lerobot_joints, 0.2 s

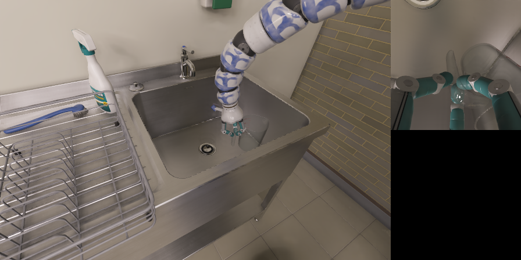R joints 24 35 -34 -13 8 -20 136, 698 -54 157, -13 -25 -96, -13 -95 27, 5, tips 0 -13 144, 6 7 142, -6 7 143. Torso joints 598. Camera 270 386 704, 64 -36 -67, -47 -88 2
{"j1.pos": 23.6, "j2.pos": 34.7, "j3.pos": -34.1, "j4.pos": -12.7, "j5.pos": 8.4, "j6.pos": -20.1, "j7.pos": 135.7, "grip.pos": 3, "thumb_x.pos": 0.0, "thumb_y.pos": -12.9, "thumb_z.pos": 143.8, "index_x.pos": 5.6, "index_y.pos": 6.7, "index_z.pos": 142.4, "middle_x.pos": -6.3, "middle_y.pos": 6.6, "middle_z.pos": 142.7, "t1.pos": 597.7}

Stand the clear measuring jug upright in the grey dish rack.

{"j1.pos": 22.6, "j2.pos": 35.0, "j3.pos": -34.2, "j4.pos": -10.4, "j5.pos": 8.4, "j6.pos": -23.3, "j7.pos": 132.1, "grip.pos": 11, "thumb_x.pos": 0.0, "thumb_y.pos": 9.6, "thumb_z.pos": 129.6, "index_x.pos": -15.1, "index_y.pos": -11.3, "index_z.pos": 123.1, "middle_x.pos": 14.7, "middle_y.pos": -12.2, "middle_z.pos": 123.4, "t1.pos": 597.8}
